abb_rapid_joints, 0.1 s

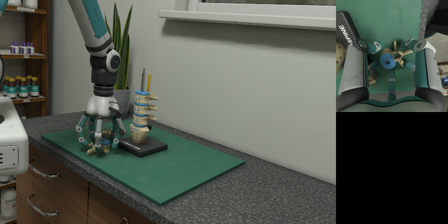R joints -28 18 129 0 33 -107, 410 189 46, 0 0 -100, -71 71 0, 74, tips 0 -45 147, 43 -14 147, 26 37 147, -27 36 146, -43 -14 146. Torso joints 728. Base. Camera 87 -687 391, 52 82 -24, 85 -51 10
MoveAbsJ [-28.2,18.1,129.4,0.1,32.7,-106.9], vmax, fine, tool0;
g_MoveTo 74.3;
Set_thumb [0.0,-45.2,146.7];
Set_index [42.7,-13.6,147.0];
Set_middle [26.3,36.8,146.7];
Set_ring [-26.6,36.4,146.5];
Set_little [-43.1,-13.8,146.4];
Set_torso [727.6];
Set_base [0.0,0.0,0.0];

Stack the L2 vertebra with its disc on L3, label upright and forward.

MoveAbsJ [-28.3,19.1,129.7,0.1,31.0,-106.8], vmax, fine, tool0;
g_MoveTo 74.5;
Set_thumb [0.0,-45.3,146.7];
Set_index [43.0,-13.6,147.0];
Set_middle [26.1,36.1,147.1];
Set_ring [-26.2,36.1,146.4];
Set_little [-43.7,-13.7,146.3];
Set_base [0.0,-0.1,0.0];
